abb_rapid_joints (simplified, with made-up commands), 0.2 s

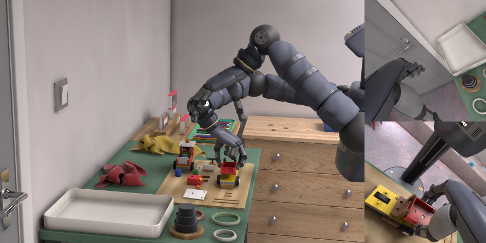R joints 98 16 -103 72 -46 101 63, 477 -58 934, 0 -1 -100, -99 11 0, 43, tips 15 18 124, 23 76 126, 6 76 125, -10 42 56, -22 42 51. L joints 121 66 -80 91 88 -94 25, 520 390 1200, 0 0 -100, -100 0 0, 96, tips 15 12 123, 21 -106 124, 4 -106 125, -13 -107 122, -28 -104 102. Torso joints 621. Camera 533 1865 1550, 5 -97 -24, -100 -6 2
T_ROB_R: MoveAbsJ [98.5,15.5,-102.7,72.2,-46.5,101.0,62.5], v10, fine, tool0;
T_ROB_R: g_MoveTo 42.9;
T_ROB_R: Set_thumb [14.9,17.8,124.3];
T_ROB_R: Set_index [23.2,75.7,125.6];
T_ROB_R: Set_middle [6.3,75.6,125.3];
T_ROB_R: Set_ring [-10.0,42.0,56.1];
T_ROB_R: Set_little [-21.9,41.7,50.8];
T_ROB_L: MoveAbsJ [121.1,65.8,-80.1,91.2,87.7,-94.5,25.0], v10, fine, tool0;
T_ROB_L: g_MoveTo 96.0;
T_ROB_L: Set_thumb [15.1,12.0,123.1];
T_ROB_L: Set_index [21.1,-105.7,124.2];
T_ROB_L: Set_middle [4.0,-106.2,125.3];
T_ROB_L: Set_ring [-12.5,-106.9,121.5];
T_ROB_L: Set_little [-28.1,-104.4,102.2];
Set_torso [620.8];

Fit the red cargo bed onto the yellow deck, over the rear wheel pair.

T_ROB_R: MoveAbsJ [98.3,15.4,-102.9,72.1,-46.7,101.4,62.2], v20, fine, tool0;
T_ROB_R: g_MoveTo 27.9;
T_ROB_R: Set_thumb [16.0,35.6,120.6];
T_ROB_R: Set_index [22.4,66.5,124.3];
T_ROB_R: Set_middle [5.6,66.4,123.2];
T_ROB_R: Set_ring [-10.5,41.4,56.8];
T_ROB_R: Set_little [-21.5,41.7,50.7];
